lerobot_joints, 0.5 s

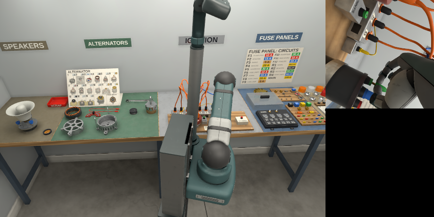R joints -89 54 106 -58 -75, 103 676 1001, 60 73 -32, -76 65 7, 0, tips 19 36 107, 21 55 108, 7 45 62. Torso joints 745. Base. Camera 11 -643 1895, -20 79 -58, 97 23 -2
{"j1.pos": -88.8, "j2.pos": 54.3, "j3.pos": 105.7, "j4.pos": -57.6, "j5.pos": -75.0, "grip.pos": 0, "thumb_x.pos": 18.6, "thumb_y.pos": 36.1, "thumb_z.pos": 106.6, "index_x.pos": 20.6, "index_y.pos": 55.3, "index_z.pos": 108.1, "middle_x.pos": 6.5, "middle_y.pos": 45.3, "middle_z.pos": 62.1, "t1.pos": 745.3, "forward.pos": 0.0, "left.pos": 0.0, "turn_left.pos": 0.0}

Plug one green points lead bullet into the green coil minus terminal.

{"j1.pos": -88.7, "j2.pos": 52.9, "j3.pos": 105.5, "j4.pos": -52.9, "j5.pos": -72.3, "grip.pos": 0, "thumb_x.pos": 19.9, "thumb_y.pos": 45.4, "thumb_z.pos": 101.6, "index_x.pos": 20.4, "index_y.pos": 45.3, "index_z.pos": 101.0, "middle_x.pos": 6.5, "middle_y.pos": 44.8, "middle_z.pos": 62.6, "t1.pos": 745.2, "forward.pos": 0.0, "left.pos": 0.0, "turn_left.pos": 0.0}
